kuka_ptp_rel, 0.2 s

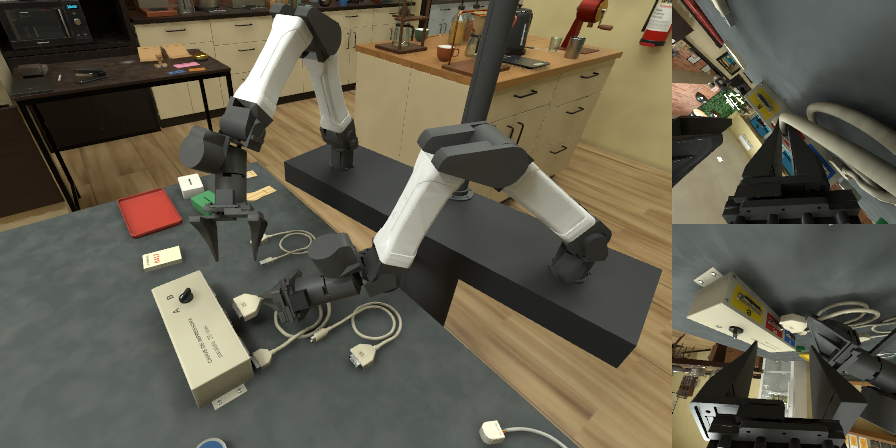R joints 10 22 110 12 66 -29, 493 -175 109, 46 49 -74, -73 68 0, 70. L joints 39 54 107 -49 84 58, 483 -108 34, 66 -66 -37, 12 57 -81, 9. Camera 740 323 582, -58 -55 -60, -70 72 2

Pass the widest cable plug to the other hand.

L: PTP_REL {A1 -0.18, A2 1.05, A3 -1.67, A4 0.17, A5 -0.29, A6 0.17}
L: GRIP(0.0)
